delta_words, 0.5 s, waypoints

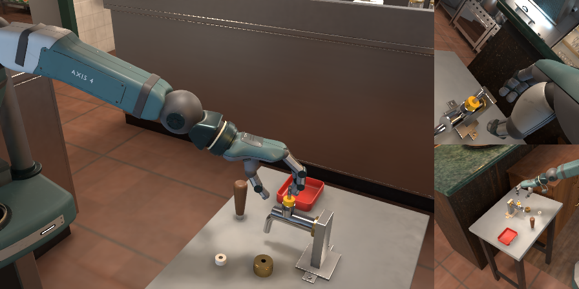R 114 473 670, 35 94 -6, 92 -35 -16, 42, tips 15 18 125, 24 75 126, 6 76 125. Camera 1490, 0 49 87, 100 1 0

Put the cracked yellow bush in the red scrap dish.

R right 25 up 14 away 28 tipaway 1 ccw 3 tipleft 9 close 1t500500500i500500500m500500500
